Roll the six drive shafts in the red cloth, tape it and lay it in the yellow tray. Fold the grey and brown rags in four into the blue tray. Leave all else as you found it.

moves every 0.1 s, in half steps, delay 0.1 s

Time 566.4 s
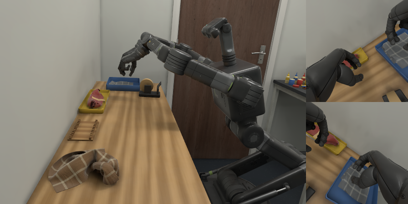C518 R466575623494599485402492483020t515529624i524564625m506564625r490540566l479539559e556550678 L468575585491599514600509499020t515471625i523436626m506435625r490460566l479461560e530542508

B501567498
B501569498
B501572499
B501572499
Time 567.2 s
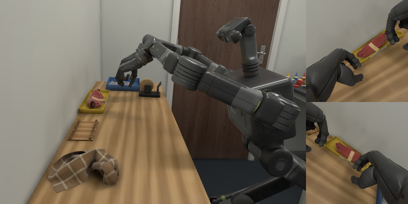C518 R471575564494599485402492484020t515529624i524564625m506564625r490540566l479539559e562550620 L473575526492599514600509497020t515471625i523436626m506435625r490460566l479461560e534542450

B501566498
B501562498
B501557499
B501552499
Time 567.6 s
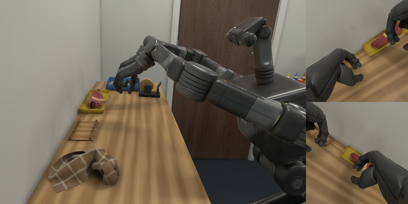C518 R473575537494599485402492484020t515529624i524564625m506564625r490540566l479539559e565550592 L475575500492599514600509497020t515471625i523436626m506435625r490460566l479461560e535542422

B501546499
B501540499
B500534499
B500526499
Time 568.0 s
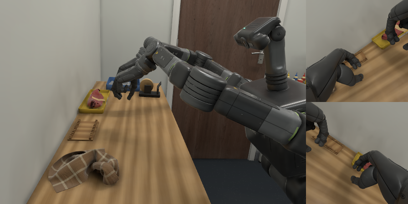C518 R474575519494599485402492485020t515529624i524564625m506564625r490540566l479539559e566550571 L476575481492599514600509497020t515471625i523436626m506435625r490460566l479461560e536542402

B500519500
B500511500
hold
hold
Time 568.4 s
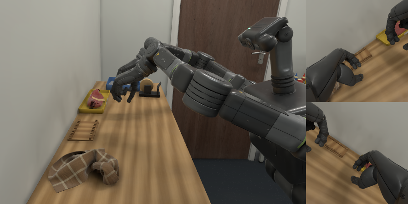C518 R475575511494599485402492485020t515529624i524564625m506564625r490540566l479539559e567550563 L477575474492599514600509497020t515471625i523436626m506435625r490460566l479461560e537542394

hold
hold
hold
R502496488i500501500 L501496486t500502500i500498500m500498501
